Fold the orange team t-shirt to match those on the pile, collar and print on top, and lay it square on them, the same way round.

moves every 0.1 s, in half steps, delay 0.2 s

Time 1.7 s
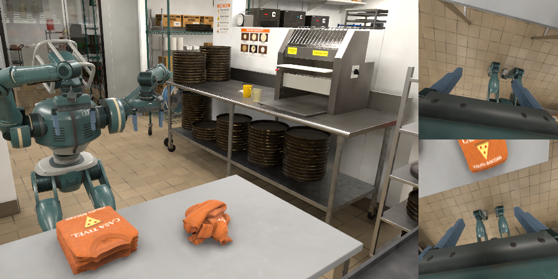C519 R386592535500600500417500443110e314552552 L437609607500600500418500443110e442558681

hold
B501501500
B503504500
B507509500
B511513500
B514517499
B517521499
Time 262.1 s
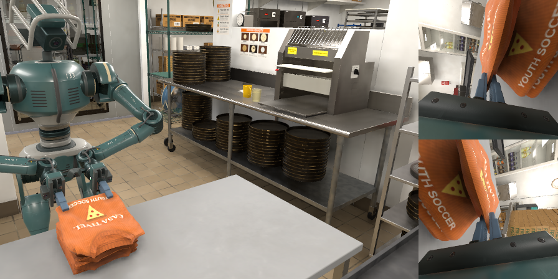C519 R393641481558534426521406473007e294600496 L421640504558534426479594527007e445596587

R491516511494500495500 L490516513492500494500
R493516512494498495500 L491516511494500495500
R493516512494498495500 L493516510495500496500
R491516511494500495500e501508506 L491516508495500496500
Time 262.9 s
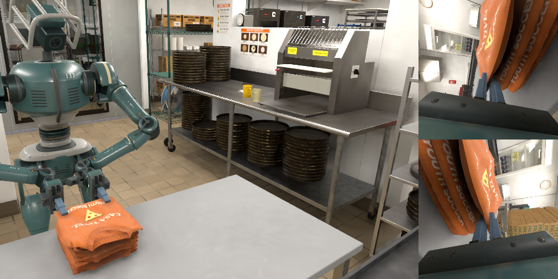C519 R390647486561524424515403481007e293605499 L417647508560524424485597519007e441603588

hold
L500500500498500499500
R498500499
hold
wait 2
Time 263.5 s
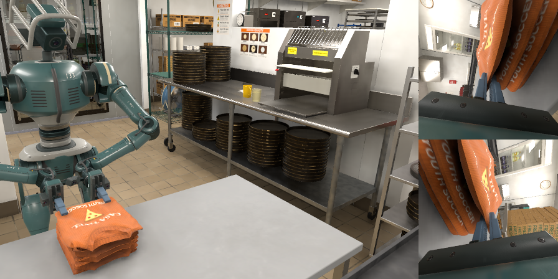C519 R390647486560524424515403481007e293605499 L417647509560524424485597519007e441603588

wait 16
R499502502498500499500 L500502500
R499506502 L499506502498500499500
R499510502498500499500 L499510502
R499508502498500499503 L499508502498500499505
R499502502 L500500500
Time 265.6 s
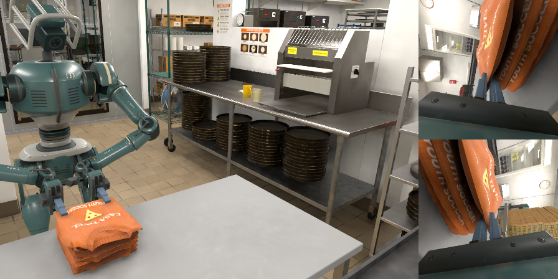C519 R389648486560524424515403481007e293606500 L417648509560524424485597518007e441603588

R500494500498500499509 L500496500500500500509
R501492498 L501494498e502492494
R500492497500500500509 L501494498500500500509
R500492497 L501490498
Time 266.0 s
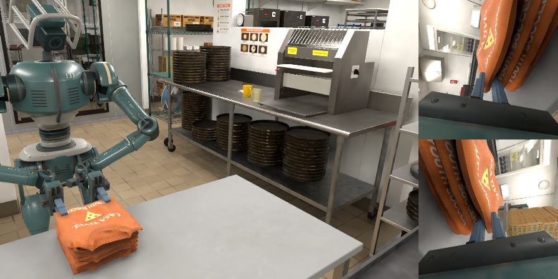C519 R389648486561522424514403482019e293606500 L417648509561522424486597517019e440603588

R501490498500500500510 L501494498500500500511
R503490500 L501492498
R501492498 L500496500
R496496502 L496496505
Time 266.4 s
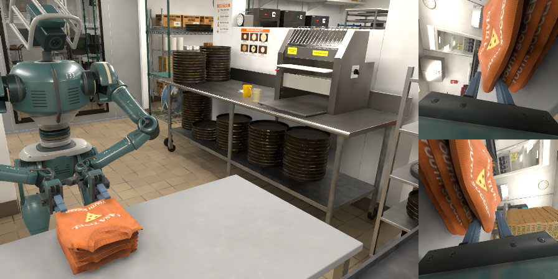C519 R389646486561522424514403482037e292605500 L417646508561522424486598517036e441602587

R491498511 L491496511
R488500516 L489498514
R488500516 L489500514
R489500514500500500503 L489500514500500500503
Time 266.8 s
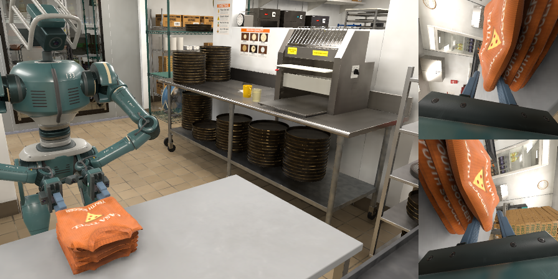C519 R389645486561522424514403482038e291605499 L417645510561522424486597517038e441602587

R489500514 L489500514
R488500516 L488500516
R488500516 L487502517
R488498516 L485500516
